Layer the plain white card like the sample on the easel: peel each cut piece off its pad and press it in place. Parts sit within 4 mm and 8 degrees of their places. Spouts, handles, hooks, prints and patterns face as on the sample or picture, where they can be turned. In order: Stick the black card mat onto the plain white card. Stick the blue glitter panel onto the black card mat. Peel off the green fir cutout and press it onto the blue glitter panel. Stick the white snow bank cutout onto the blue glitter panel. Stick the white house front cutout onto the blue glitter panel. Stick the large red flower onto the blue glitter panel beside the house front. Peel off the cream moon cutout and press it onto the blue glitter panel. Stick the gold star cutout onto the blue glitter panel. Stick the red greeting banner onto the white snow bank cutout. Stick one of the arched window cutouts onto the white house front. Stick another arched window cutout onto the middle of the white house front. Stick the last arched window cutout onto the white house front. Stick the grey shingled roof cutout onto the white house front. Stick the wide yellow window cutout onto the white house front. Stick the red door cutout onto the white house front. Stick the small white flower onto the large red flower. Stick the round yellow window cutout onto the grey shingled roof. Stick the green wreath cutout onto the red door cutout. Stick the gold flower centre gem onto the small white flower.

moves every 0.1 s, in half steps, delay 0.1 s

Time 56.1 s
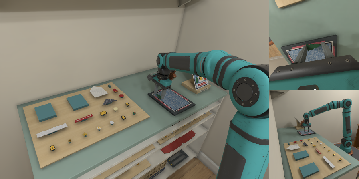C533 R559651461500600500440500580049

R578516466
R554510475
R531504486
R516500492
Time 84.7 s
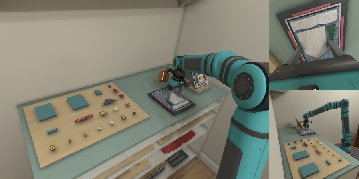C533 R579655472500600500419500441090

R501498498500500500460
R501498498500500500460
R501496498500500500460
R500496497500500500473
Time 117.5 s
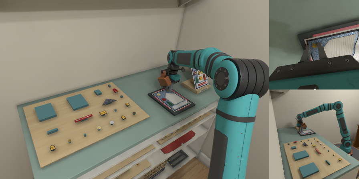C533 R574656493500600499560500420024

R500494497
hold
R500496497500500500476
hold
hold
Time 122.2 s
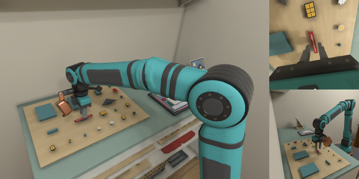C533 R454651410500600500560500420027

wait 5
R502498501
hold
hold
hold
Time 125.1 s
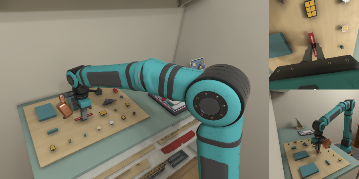C533 R454654411500600500560500420014

R594472529
R615486537
R628492540
R634496542
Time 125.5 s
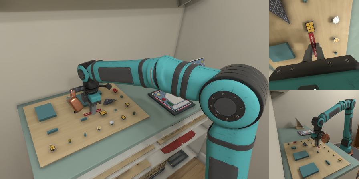C533 R470649416500600500560500420014

R636496543
R637498544
R637498544
R636498543501502498500
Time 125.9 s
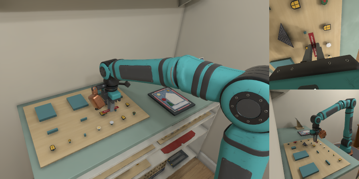C533 R489648423500600499560500420014

R637498542
R637498542
R637496544
R638496543
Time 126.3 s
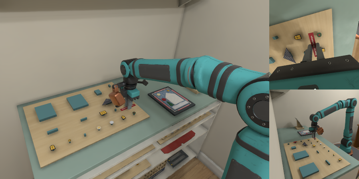C533 R511649430500600500560500420014

R638496543
R636498542
R636498542
R636498542
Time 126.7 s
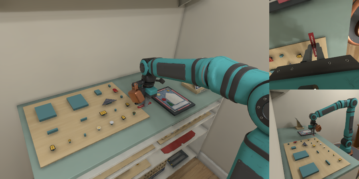C533 R534648437499600500560500420014

R638498543
R638500543
R638504543
R638510543
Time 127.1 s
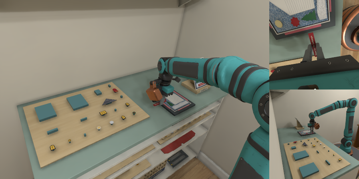C533 R556649445499600500560500420014

R629514542
R617518538
R596516529
R570512520
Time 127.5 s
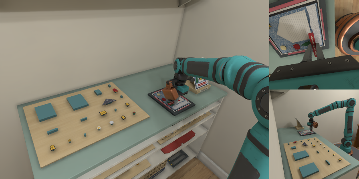C533 R577651452499600500560500420014

R545506514
R522502507
R510500503
hold
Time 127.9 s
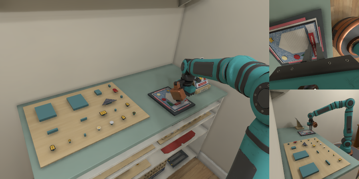C533 R587653455500600500560500420014

hold
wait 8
R501496496
hold
hold
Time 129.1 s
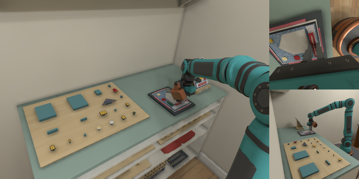C533 R587653455500600500560500420014

hold
R501510498
R501520498
R501524498
R501520498
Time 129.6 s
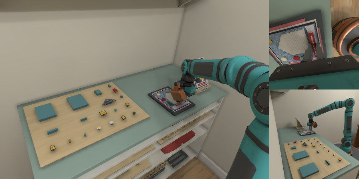C533 R587654455500600500560500420014

R501512498
R501504498
hold
hold
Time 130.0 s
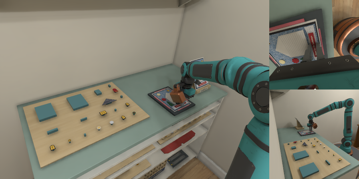C533 R587657455500600500560500420014

R501498498500500500503
hold
R501494498
R501484498
R500480497
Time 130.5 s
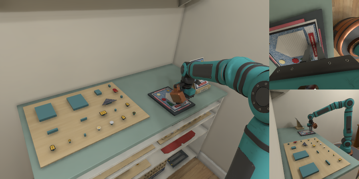C533 R587657455500600500560500420017

hold
hold
hold
R500498497500500500482
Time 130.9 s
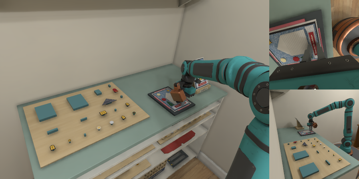C533 R587655455500600500560500420017

hold
hold
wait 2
R501506498
R501514498
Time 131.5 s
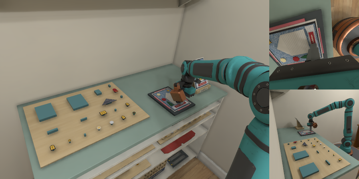C533 R587655455500600500560500420000

R501514498
hold
hold
R500496497
R498488496
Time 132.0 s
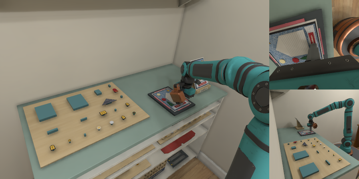C533 R587657455500600500560500420000

R490470493
R478454483500500500538
R454452471
R431462456
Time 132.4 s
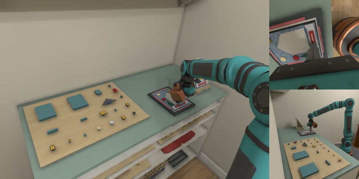C533 R586653454500600500560499420010

R406476442
R389488432
R380494426
R377496424
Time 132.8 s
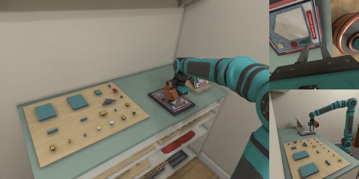C533 R569649445501600500560499420038

R377498424
R377498424
R377498424
R377498424
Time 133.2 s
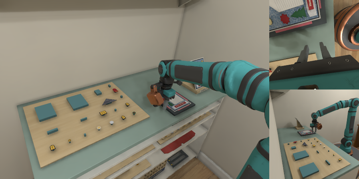C533 R549649433501600500560499420038

R375498423
R374498425
R374498425
R374498425
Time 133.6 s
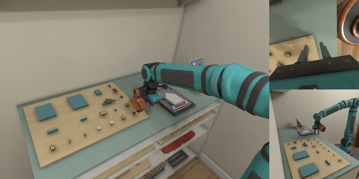C533 R531649422501600500560499420038

R377496424
R377496424
R376496426
R374498425
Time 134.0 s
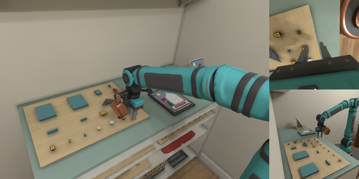C533 R511649410501600500560499420038

R374498425
R374498425
R374498425
R377498424
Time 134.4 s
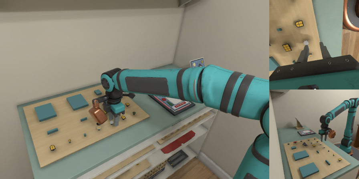C533 R490649398501600500560499420038

R376498426
R376498426
R374500425
R374502425
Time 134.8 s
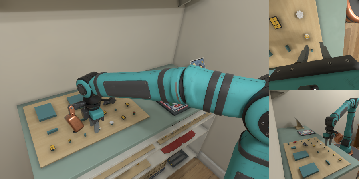C533 R470649386501600500560499420038

R374504425
R377504427
R387506434
R401508442
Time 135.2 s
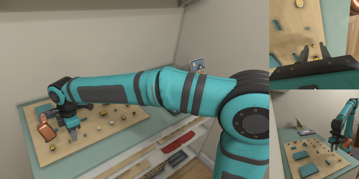C533 R447649372501600500560499420038

R426506455
R449504468
R473500483
R486498492
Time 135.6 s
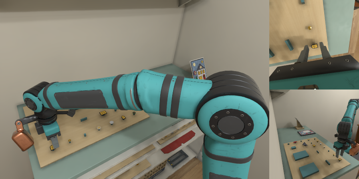C533 R436651366501600500560499420038

hold
hold
hold
hold
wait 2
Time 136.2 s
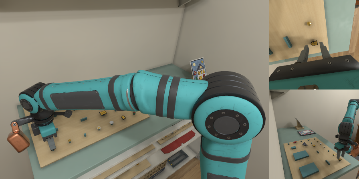C533 R434651365500600500560499420038

hold
R504498501
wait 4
R502512501
R502524501
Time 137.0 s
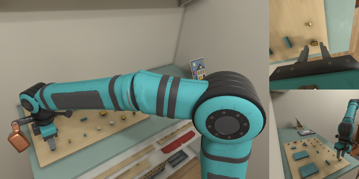C533 R434651365500600500560499420038

R502532501502498501500
R503526500
R503516500
R501506498500500500500
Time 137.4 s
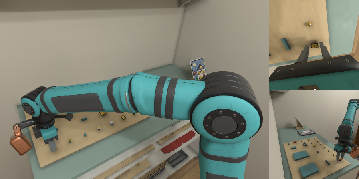C533 R434656365500600500560500420038

hold
hold
hold
R502498501500500500486
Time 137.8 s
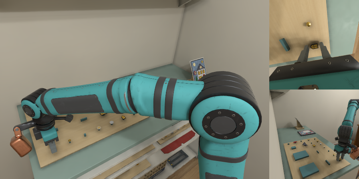C533 R434656365500600500560500420038

hold
hold
R502498501500500500497
R502496501
R502492501
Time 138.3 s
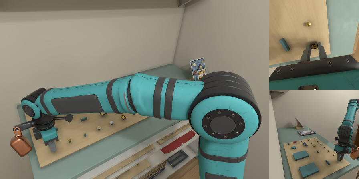C533 R434656365501600500560500420025

R504484501
R511468506
R524456515
R546456532
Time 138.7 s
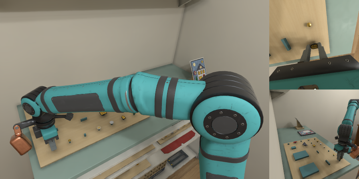C533 R435653366500600500560500420025

R567466548
R588480566
R601490576
R610494583
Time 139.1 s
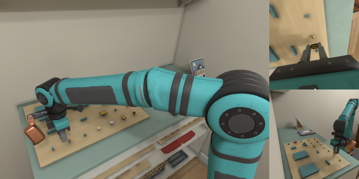C533 R447649375500600500560500420025

R613498583
R614498584
R614498584
R614498584
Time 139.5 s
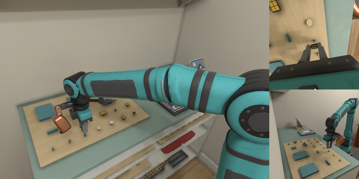C533 R463649387500600500560500420025

R614498584
R614498584
R614498584
R614498584
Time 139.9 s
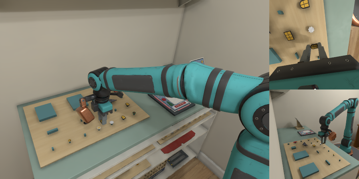C533 R482649401500600500560500420025

R615498583
R614498584
R614498584
R614498584
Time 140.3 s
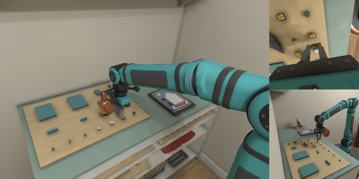C533 R503649417500600499560500420025

R614498584
R614498584
R613498583
R613498583
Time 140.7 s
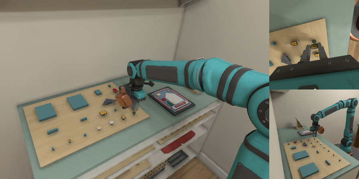C533 R521649431500600500560500420025

R613498583501502498500
R614498584
R614498584
R615498584
